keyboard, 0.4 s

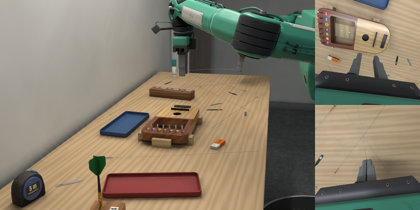R 389 383 1834, -23 97 5, 20 0 98, 1. L 82 271 1271, 1 100 0, 25 0 97, 30. Base. Camera 462, -1 29 96, 100 2 0

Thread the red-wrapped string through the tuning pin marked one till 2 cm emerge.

R> a27 r22 s21 q14 j6 x1
